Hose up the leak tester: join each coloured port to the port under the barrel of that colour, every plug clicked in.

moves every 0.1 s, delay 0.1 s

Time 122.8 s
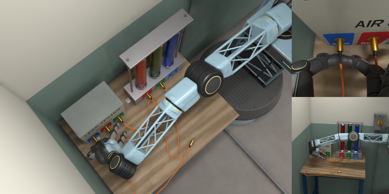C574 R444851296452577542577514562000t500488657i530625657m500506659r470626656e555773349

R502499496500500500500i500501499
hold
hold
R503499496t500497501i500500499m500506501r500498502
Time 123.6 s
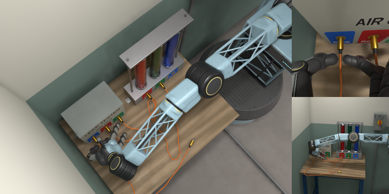C574 R445850295452577542577514562018t500479658i530620661m500521660r470624657e556773348

R501498500500501500500i500503497m500500501
R505493497501503500500t500501500i500503497m500496501
R511487494502504500500i500503497m500497500
R522483491503506500500t500501500i500503497r500502499
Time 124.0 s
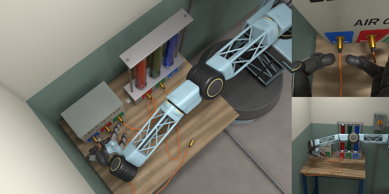C574 R447848293454577544579513560020t500477658i530619662m500521660r470623658e558775345

R531478492504508500500i500503497
R542480492505509500500i500503497
R549484494506509499500i500503497
R552486497507509499500i500504496
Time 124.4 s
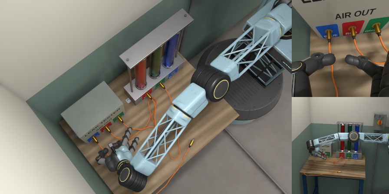C574 R464840291459574554585509551020t500477658i530616664m500520660r470625657e561764343

R553490499507510498500
R553494500507510498500i500506495
R553495501506510497500
R554497501505511497500
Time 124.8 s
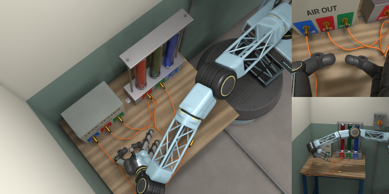C574 R486837291469569565592504540019t500477658i530617664m500520660r470625657e564755341

R553500501504512496500i500505496
R553503501504513496500i500505496e507497493
R553505501503514496500i500505496e506498493
R553507500502514495500i500505496
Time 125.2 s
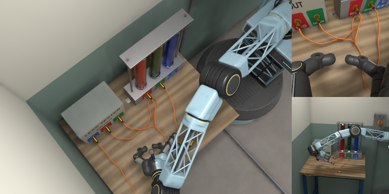C574 R512838292486566574598498521019t500477658i530622659m500520660r470625657e566751340

R552508501501515495500
R550511502500516495500
R550513502498517495500i500502498
R549515502498518495500
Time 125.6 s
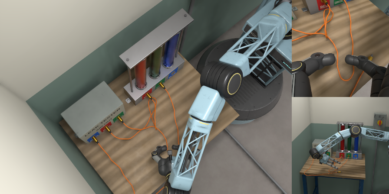C574 R531842293503567574600493502019t500477658i530623659m500520660r470625657e565750341

R546516502498519495500
R539518501498519495500
R531519501498518496500
R520517501499516497500
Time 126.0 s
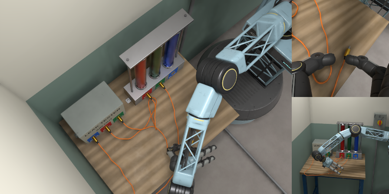C574 R549849293525568569597488477019t500477658i530623659m500520660r470625657e562751344

R512515501499513497500
R505511501499510498500
R502508501500506498500
R500504500500503499500
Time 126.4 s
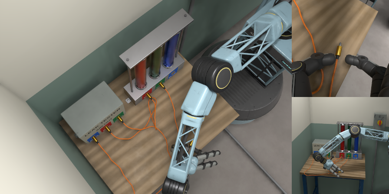C574 R552854293537567564592485463019t500477658i530623659m500520660r470625657e559755347

R500501500
hold
hold
hold
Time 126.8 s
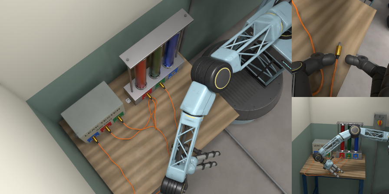C574 R552854293537567564591485463019t500477658i530623659m500520660r470625657e559755347

R501501502500501500500
R501501504499502500500
R501502506499503500500
R502502505500503500500
R502503504500502499500
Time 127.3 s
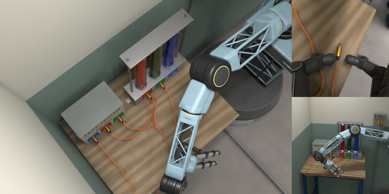C574 R553855295539568562590485460019t500477658i530623659m500520660r470625657e557754349

R501503504500502499500
R501503505500502500500
R501504504500502500500
R501504502
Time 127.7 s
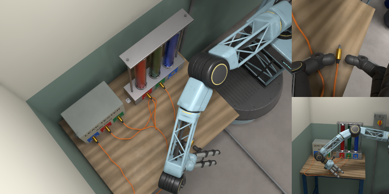C574 R553856297541567561589484457019t500477658i530623659m500520660r470625657e556754351

R500505502500501500500
R500505502500501500500
R500505501
R500504500
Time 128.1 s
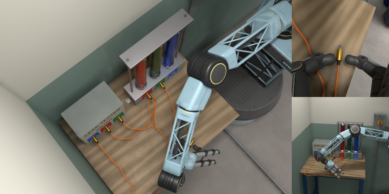C574 R553858298542567561588484456019t500477658i530623659m500520660r470625657e555755351

R501503500
R501502500
R500502500
R500502500
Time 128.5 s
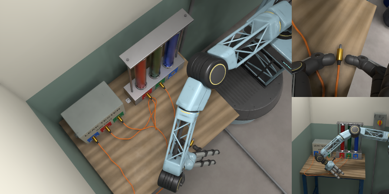C574 R554860297542567561588484456019t500477658i530623659m500520660r470625657e555756351

R500502500
R500500500
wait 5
Rt500502500i500502498m500498500
R500501501t500505500m500495500
Rm500495500
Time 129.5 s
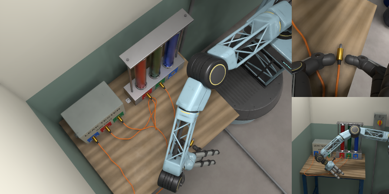C574 R553860297542567561588484456018t500478658i530623659m500519660r470625657e555756351

Rt500504500m500495500
Rt500503500m500495500
Rt500503500m500495500
Rt500499500m500499499
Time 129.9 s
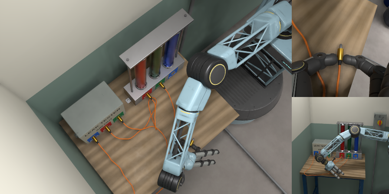C574 R553860298542567561588484456008t500482658i530622659m500514661r470625657e555756351

Rt500507495i500501499m500486491r500498502
Rt500515489i500497502m500474481r500494505
Rt500517489i500493506m500472480r500491508
Rt500515491i500489508m500475484r500491507
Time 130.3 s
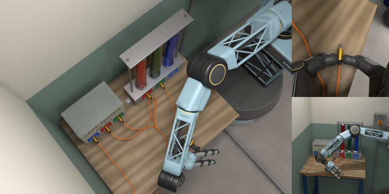C574 R553860298542567561588484456007t500483657i530618662m500513660r470621660e555756351

Rt500512493i500491507m500480488r500492506
Rt500511494i500509492m500482489r500509492
Ri500514489
hold
